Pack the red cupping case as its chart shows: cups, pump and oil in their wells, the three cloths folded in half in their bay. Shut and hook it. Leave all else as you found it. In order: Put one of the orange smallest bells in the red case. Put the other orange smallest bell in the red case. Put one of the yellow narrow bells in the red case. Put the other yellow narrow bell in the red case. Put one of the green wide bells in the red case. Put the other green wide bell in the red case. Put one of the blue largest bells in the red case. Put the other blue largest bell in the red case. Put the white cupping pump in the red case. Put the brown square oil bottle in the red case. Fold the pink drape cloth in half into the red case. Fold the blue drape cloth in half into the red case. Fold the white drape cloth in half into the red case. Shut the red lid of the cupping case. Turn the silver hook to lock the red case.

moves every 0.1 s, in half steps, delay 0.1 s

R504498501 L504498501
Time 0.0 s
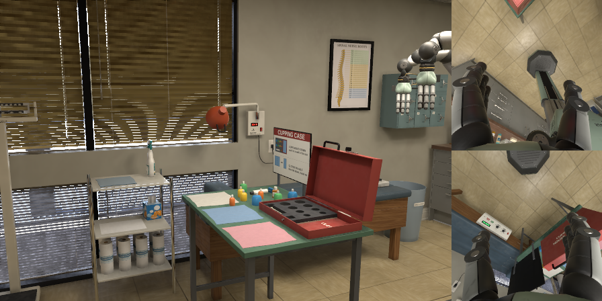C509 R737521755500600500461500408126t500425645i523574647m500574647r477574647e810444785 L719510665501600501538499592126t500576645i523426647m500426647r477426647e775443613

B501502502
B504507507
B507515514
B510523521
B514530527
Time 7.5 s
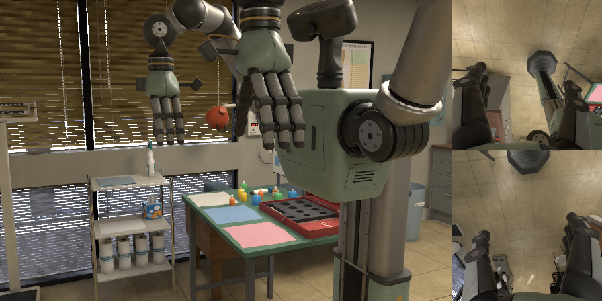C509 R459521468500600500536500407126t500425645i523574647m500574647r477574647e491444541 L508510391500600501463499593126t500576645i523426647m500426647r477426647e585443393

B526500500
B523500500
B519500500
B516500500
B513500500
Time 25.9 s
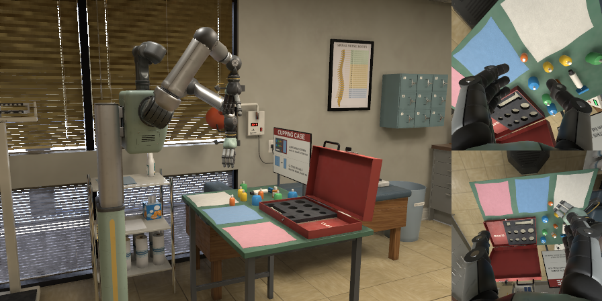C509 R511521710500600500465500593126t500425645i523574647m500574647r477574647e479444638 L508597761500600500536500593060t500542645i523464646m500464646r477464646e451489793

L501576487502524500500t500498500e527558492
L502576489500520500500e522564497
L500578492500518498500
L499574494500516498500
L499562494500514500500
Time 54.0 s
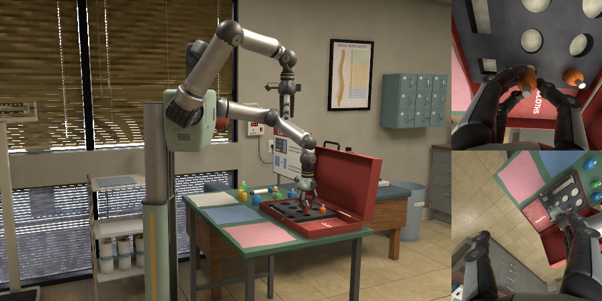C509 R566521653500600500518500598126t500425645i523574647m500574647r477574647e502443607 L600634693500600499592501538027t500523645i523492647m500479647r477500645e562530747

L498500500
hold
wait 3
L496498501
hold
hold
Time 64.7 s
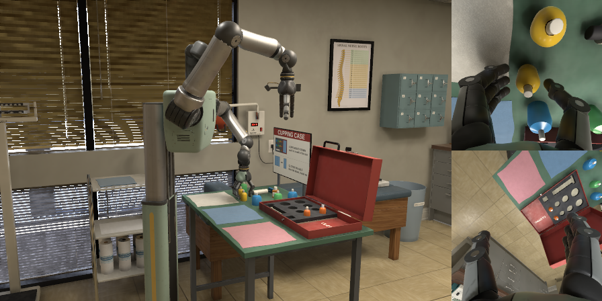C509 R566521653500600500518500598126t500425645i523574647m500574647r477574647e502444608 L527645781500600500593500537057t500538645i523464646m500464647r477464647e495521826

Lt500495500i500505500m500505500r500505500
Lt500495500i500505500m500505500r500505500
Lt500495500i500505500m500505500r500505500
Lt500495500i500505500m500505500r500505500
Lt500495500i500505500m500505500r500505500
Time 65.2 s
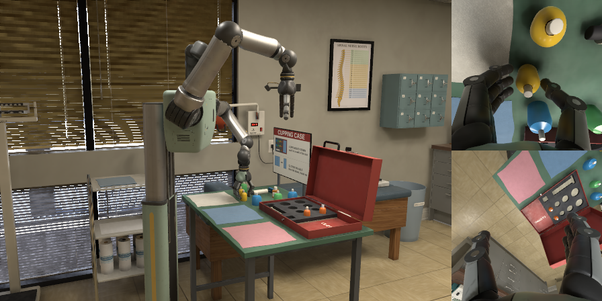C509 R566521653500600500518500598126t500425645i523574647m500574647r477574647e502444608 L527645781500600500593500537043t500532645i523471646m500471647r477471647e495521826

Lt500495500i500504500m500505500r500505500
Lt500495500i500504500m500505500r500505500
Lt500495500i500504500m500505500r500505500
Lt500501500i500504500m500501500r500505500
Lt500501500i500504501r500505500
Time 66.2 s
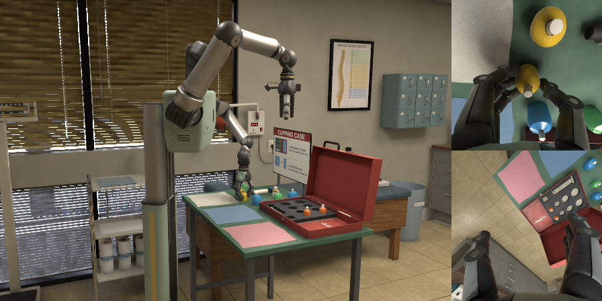C509 R566521653500600500518500598126t500425645i523574647m500574647r477574647e502444608 L527645781500600500593500537037t500529645i523482647m500474646r477485647e495521826

Li500499500r500505500
Lr500505500
Lr500505500
Lr500506500
Lr500506500
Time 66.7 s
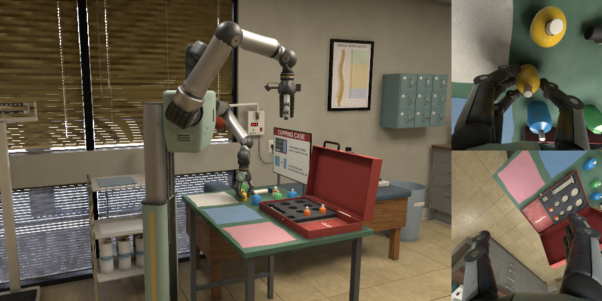C509 R566521653500600500518500598126t500425645i523574647m500574647r477574647e502444608 L527645781500600500593500537037t500529645i523481647m500474646r477491647e495521826

Lt500495499i500503499m500502500r500501499
Lt500491498i500506498m500504499r500501498
Lt500488497i500507498m500505499r500502498
Lm500506499
Lt500490497i500508498m500507499r500503499
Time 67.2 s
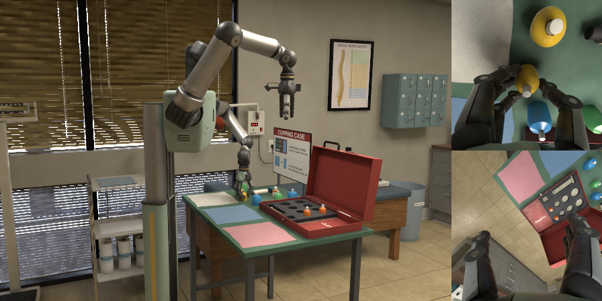C509 R566521653500600500518500598126t500425645i523574647m500574647r477574647e502444608 L527645781500600500593500537034t500526645i523482647m500474646r477496645e495521826

hold
hold
L498488498
L498476498
L498460498
L500448500
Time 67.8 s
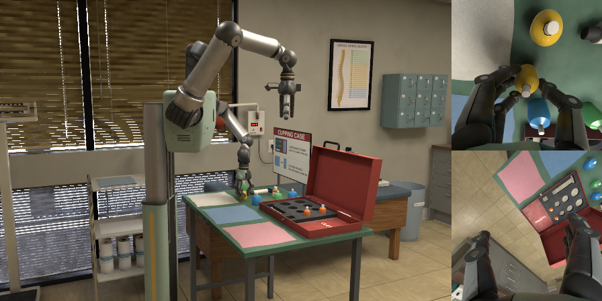C509 R566521653500600500518500598126t500425645i523574647m500574647r477574647e502444608 L527640781500600500593500537034t500526645i523482647m500474647r477498644e492520827

L500442500
L500440498
L503444495
L510452492
L522464481
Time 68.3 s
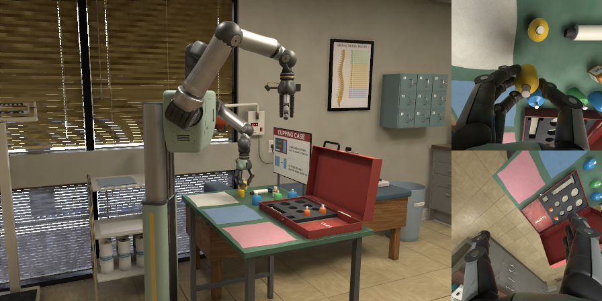C509 R566521653500600500518500598126t500425645i523574647m500574647r477574647e502444608 L528625781500600500593500537034t500526645i523482647m500474647r477498644e485518828

L536474470
L556486457
L570494446
L575498441
L577500440e603506464
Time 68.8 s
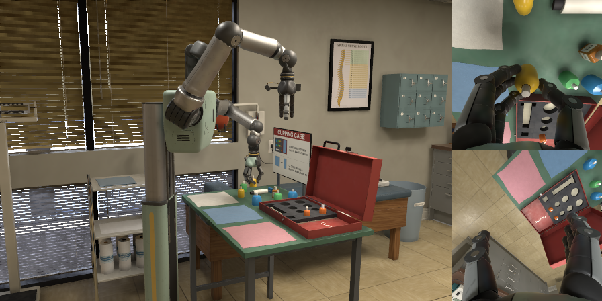C509 R566521653500600500518500598126t500425645i523574647m500574647r477574647e502444608 L544622769499600500593501537034t500526645i523482647m500474647r477498644e507520823

L575500441500498498500m500508498e594500459
L574496443
L574498443
L578498442
L575498441
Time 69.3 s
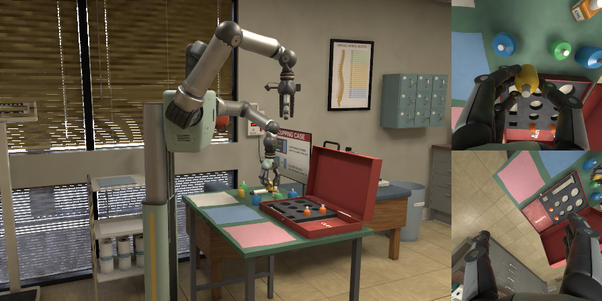C509 R566521653500600500518500598126t500425645i523574647m500574647r477574647e501444607 L564622755500600500592500538034t500526645i523482647m500474647r477498644e526521813

L574498443
L574498443e564500435
L574498443e562498429
L576496443
L576498443
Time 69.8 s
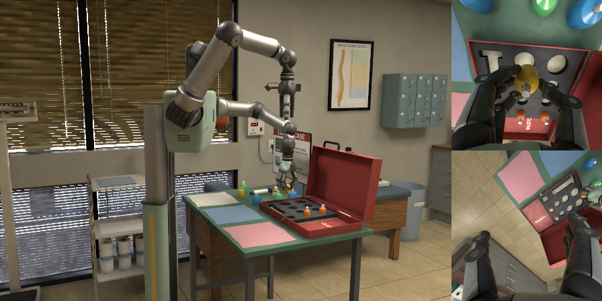C509 R566521653500600500518500598126t500425645i523574647m500574647r477574647e501444608 L587622738499600500592500538034t500526645i523482647m500474647r477498644e547522791

L575498441
L574498443
L567500449
L556504455
L542510466
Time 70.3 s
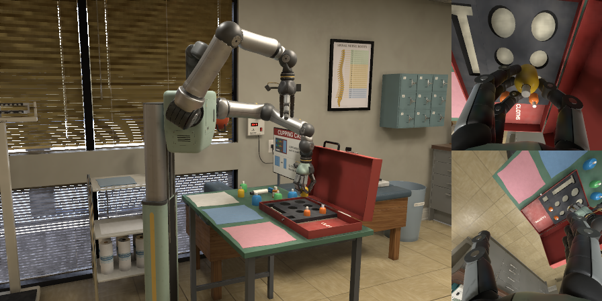C509 R566521653500600500518500598126t500425645i523574647m500574647r477574647e501444608 L607622724499600500592501538034t500526645i523482647m500474647r477498644e558524770

L531518475
L524526480
L519532484
L515536486
L514536487
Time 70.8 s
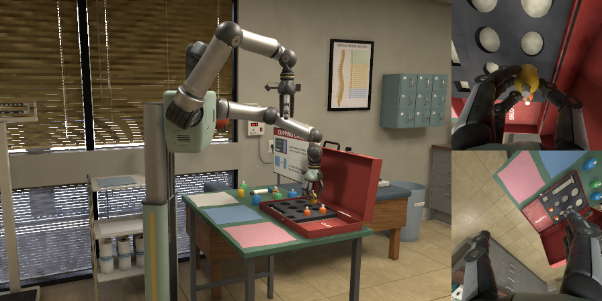C509 R566521653500600500518500598126t500425645i523574647m500574647r477574647e501444608 L614629719500600500592500538034t500526645i523482647m500474647r477498644e561527760

L510530490
L507520492
L503508495
hold
hold
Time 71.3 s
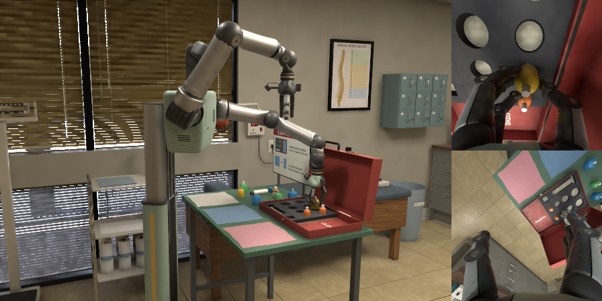C509 R566521653500600500518500598126t500425645i523574647m500574647r477574647e501444608 L617636716500600500592500538034t500526645i523482647m500474647r477498644e561532753

hold
hold
Lt500492498i500509497m500509497
L496498501
hold
hold
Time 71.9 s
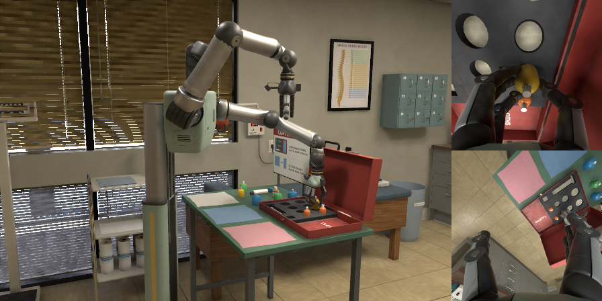C509 R566521653500600500518500598126t500425645i523574647m500574647r477574647e501444608 L617636717500600500592500538033t500526645i523483647m500475646r477498644e561532754

hold
L497500495
L496502493
L497502495
L498504498
L496508499
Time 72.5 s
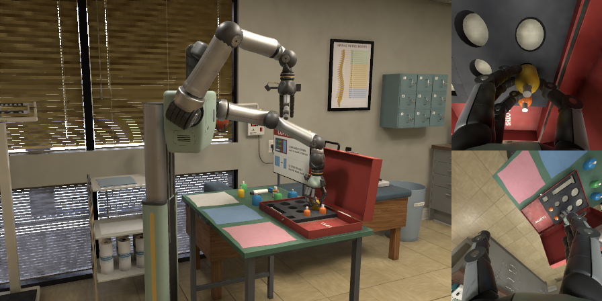C509 R566521653500600500518500598126t500425645i523574647m500574647r477574647e501444608 L617636716500600500592500538033t500526645i523483647m500475646r477498644e561532753

L496510499
L496510499
L496510499
L498510500
L498510500
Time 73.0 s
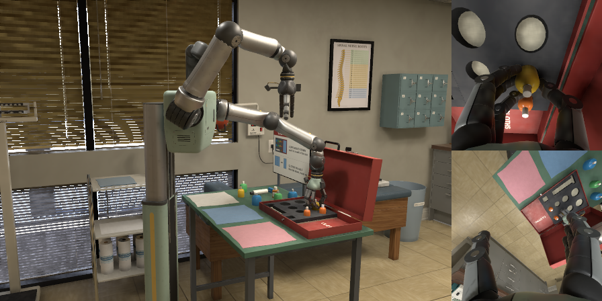C509 R566521653500600500518500598126t500425645i523574647m500574647r477574647e501444608 L617640716500600500592500538033t500526645i523483647m500475646r477498644e561535751

L496506499
L496504499
hold
Lt500490498i500506498m500507498
hold
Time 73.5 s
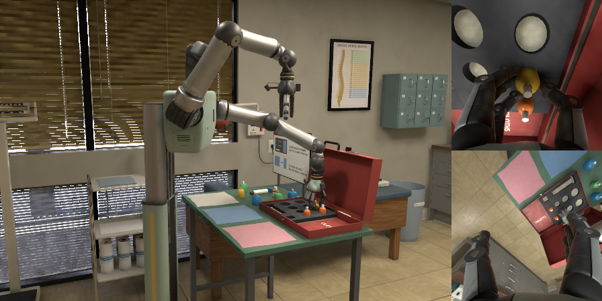C509 R566521653500600500518500598126t500425645i523574647m500574647r477574647e501444608 L617641716500600500592500538033t500527645i523484646m500476646r477498644e561535751

hold
Lt500495499i500503499m500504499
Lt500501500i500501500m500501500
Li500499500m500499500r500499500
Lt500501500
Lt500501500i500499500m500499500r500498500
Li500498500m500498500r500498500
Lt500506500i500494500m500494500r500494500
Lt500510500i500485500m500489500r500486501
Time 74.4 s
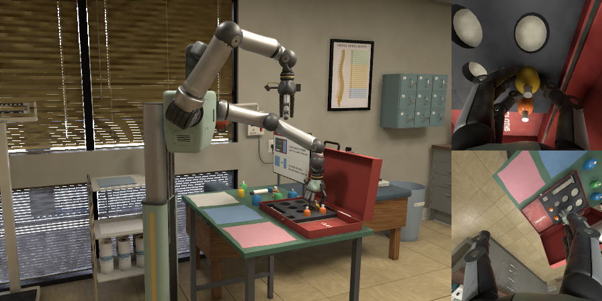C509 R566521653500600500518500598126t500425645i523574647m500574647r477574647e501444608 L617641716501600500592499538037t500528645i523482646m500474646r477496644e561535751

Lt500515500i500481500m500484501r500479502
Lt500515500i500480500m500484501r500479502
Lt500509500i500484500m500486501r500482501
Lt500501500i500490500m500489501r500486501
Lt500495500i500501500r500488500
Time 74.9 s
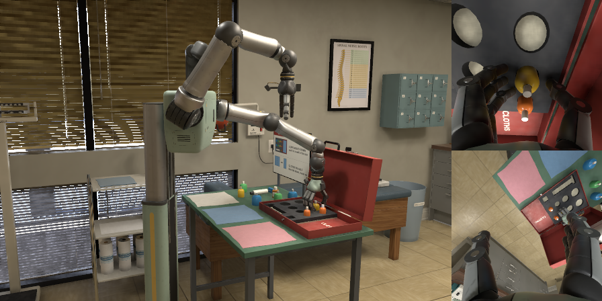C509 R566521653500600500518500598126t500425645i523574647m500574647r477574647e501444608 L617641715500600500592500538068t500544645i523458646m500458646r477471646e561535751

Lt500494500i500507501r500491500
Lt500494500i500508501m500497500r500493500
Lt500495500r500497501
Lt500497500i500504500m500499500r500502500
Li500504500m500501500r500504500
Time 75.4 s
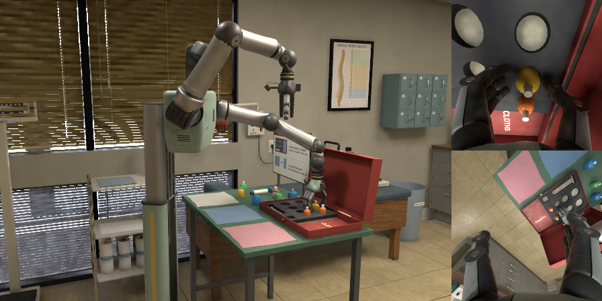C509 R566521653500600500518500598126t500425645i523574647m500574647r477574647e501444608 L617641715500600500592500538064t500537645i523464647m500455646r477462646e561535750

L498502502t500504500i500499500m500501500r500499500
L498494502t500506500i500496500m500499500r500496500
L498482502i500495500m500499500r500495501
L498462502m500501500r500497500
L498448500i500498500
L494442501m500503500e506464509
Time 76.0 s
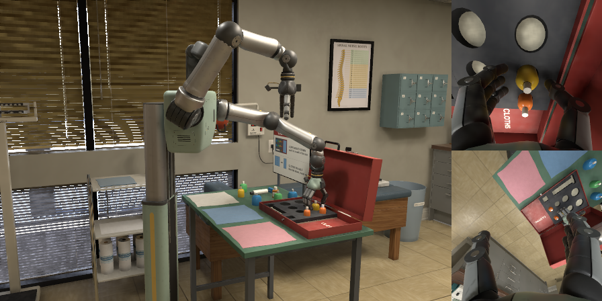C509 R566521653500600500518500598126t500425645i523574647m500574647r477574647e501444608 L617636716500600500592500538069t500541645i523460646m500455646r477459647e561531754

L493442504m500503500
L484448510m500503500
L476460520m500503500
L461472535
L441484550
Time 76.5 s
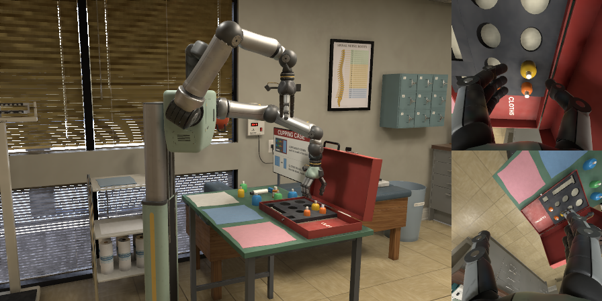C509 R566521653500600500518500598126t500425645i523574647m500574647r477574647e501444607 L613623719500600500592500538065t500542645i523460646m500459646r477459646e560523765

L431490560
L428494565
L428496565
L424496566
L426496563
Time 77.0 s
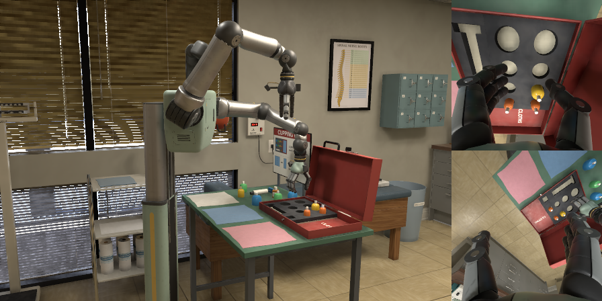C509 R566521653500600500518500598126t500425645i523574647m500574647r477574647e501444607 L594621736501600500592499538065t500542645i523460646m500460646r477459646e548522790

L426496565
L426496565e445490565
L424496566
L424494566
L426496563
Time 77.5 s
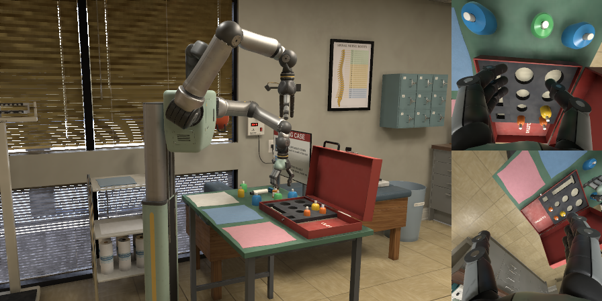C509 R566521653500600500518500598126t500425645i523574647m500574647r477574647e502444607 L574621755501600500592499538065t500542645i523460646m500460646r477459646e531520809

L426496563
L426496565
L428496565
L428496563
L424494566
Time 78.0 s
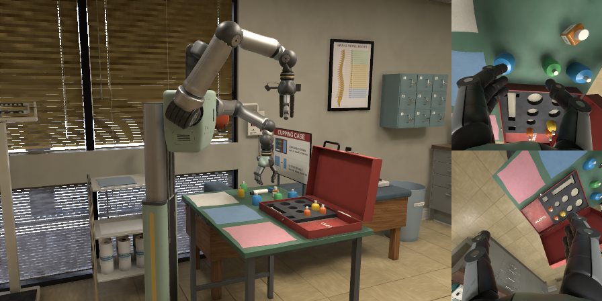C509 R566521653500600500518500598126t500425645i523574647m500574647r477574647e502444607 L554620773500600500592500538065t500542645i523460646m500460646r477459646e506519823

L426494563502500500500
L426500563
L428504563e402494511
L433512559500500502500e409496507
L443518549e428498499
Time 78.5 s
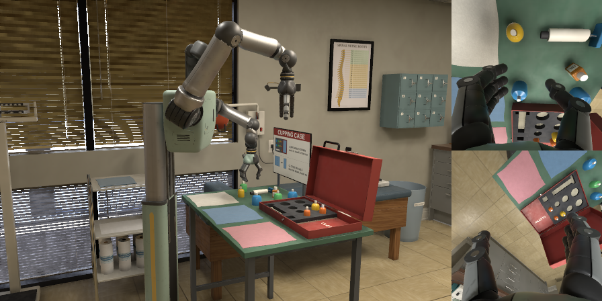C509 R566521653500600500518500598126t500425645i523574647m500574647r477574647e501444608 L534621791501600500592499538065t500542645i523460646m500460646r477459646e478517828

L454522541
L462522533
L472516522
L481508514
L487504507
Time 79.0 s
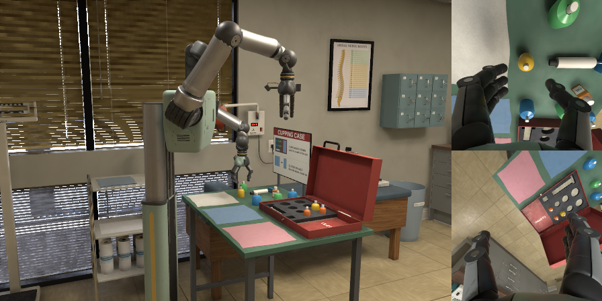C509 R566521653500600500518500598126t500425645i523574647m500574647r477574647e502444607 L524626800500600500592500538065t500542645i523460646m500460646r477459646e468516828

hold
hold
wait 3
L499498496
hold
hold
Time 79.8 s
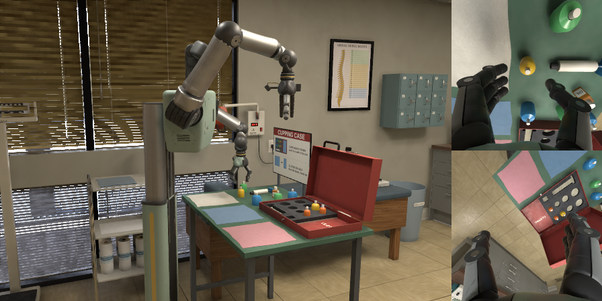C509 R566521653500600500518500598126t500425645i523574647m500574647r477574647e502444607 L523627801500600500592500538065t500542645i523460646m500460646r477459646e467516828

hold
L498508498
L500520500
L500530500
L500538498
L500538498500500500500
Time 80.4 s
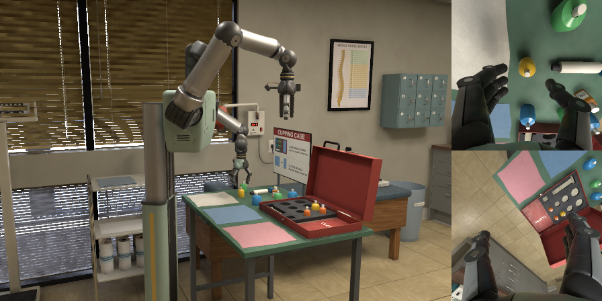C509 R566521653500600500518500598126t500425645i523574647m500574647r477574647e502444608 L524632801500600500592500538065t500542645i523460646m500460646r477459646e472516828

L500534498
L498534498
L498534498
L498526498
L498520498
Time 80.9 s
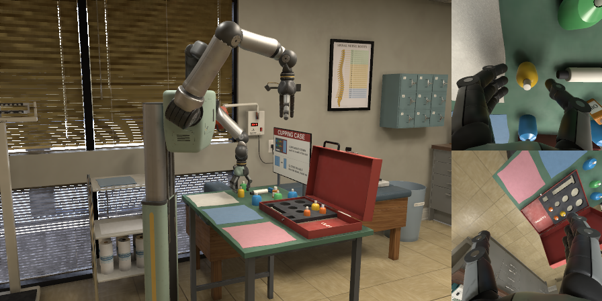C509 R566521653500600500518500598126t500425645i523574647m500574647r477574647e502444607 L524642801500600500592500538065t500542645i523460646m500460646r477459646e479517828

L498510498
hold
hold
hold
Lt500497500i500504500m500504500r500504500
Lt500495500i500505500m500505500r500505500
